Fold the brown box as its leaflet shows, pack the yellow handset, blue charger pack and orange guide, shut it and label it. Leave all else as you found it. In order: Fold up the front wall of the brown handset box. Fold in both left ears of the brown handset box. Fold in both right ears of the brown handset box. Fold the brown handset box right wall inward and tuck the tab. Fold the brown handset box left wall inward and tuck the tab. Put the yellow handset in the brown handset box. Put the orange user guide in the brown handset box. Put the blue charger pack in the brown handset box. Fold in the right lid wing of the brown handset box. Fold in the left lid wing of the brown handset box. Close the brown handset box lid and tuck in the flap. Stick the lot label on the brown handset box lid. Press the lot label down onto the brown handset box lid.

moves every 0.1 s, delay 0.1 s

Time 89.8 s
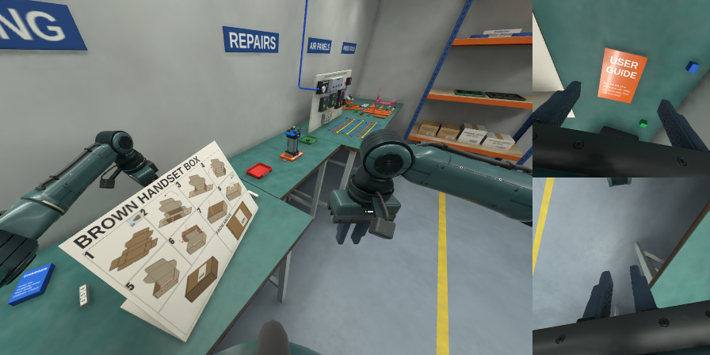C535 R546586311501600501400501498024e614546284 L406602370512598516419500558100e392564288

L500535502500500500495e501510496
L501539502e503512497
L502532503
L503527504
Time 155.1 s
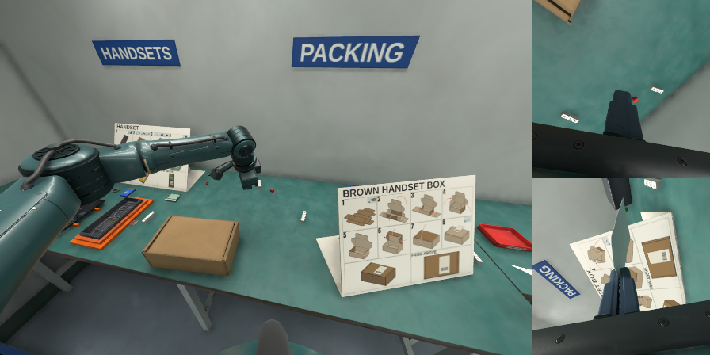C535 R654598286481521596491597477000e629521217 L486594371502593538470465588000e421539308

B476540491
B476540491
B476539491
B477538491
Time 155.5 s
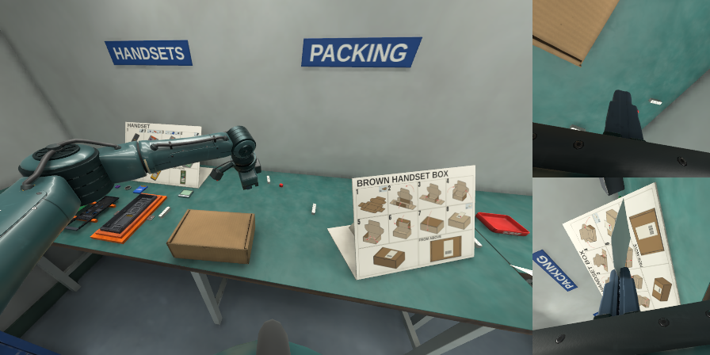C535 R654598286481521596491597477000e632521218 L486594371502593538470465588000e423539309

B477537491
B478536491
B480534492
B482531493
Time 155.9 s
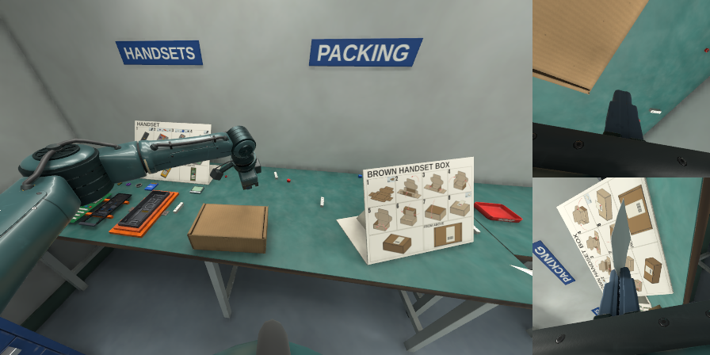C535 R654598286481521596492597477000e632521218 L486594371502593538470465588000e423539309

B483528494
B484524494
B487521495
B489518496
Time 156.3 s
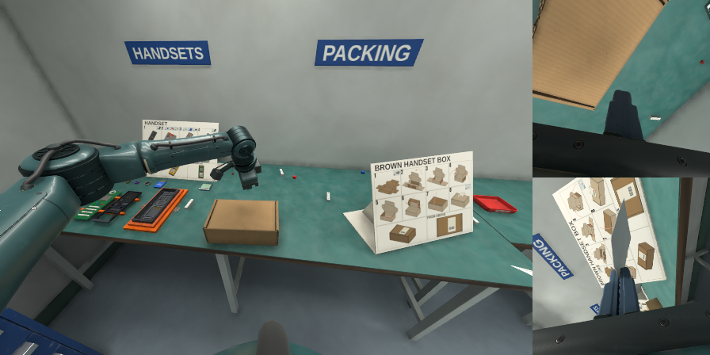C535 R655598286481521596492597477000e631521218 L486594371502593538470465588000e422539309

B491515497
B494510497
B496506498
hold
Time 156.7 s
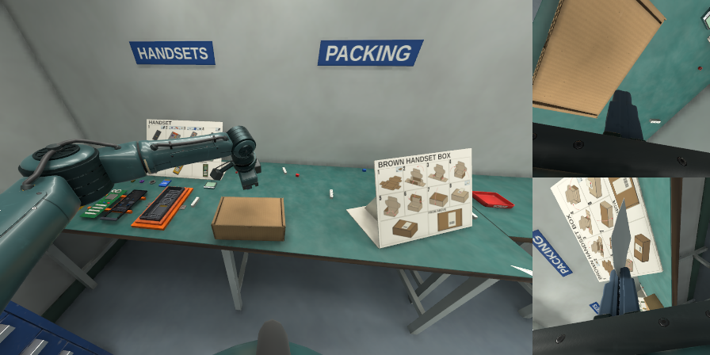C535 R655598286481521596492597477000e632521218 L486594371502593538470465588000e423539309

hold
hold
hold
hold
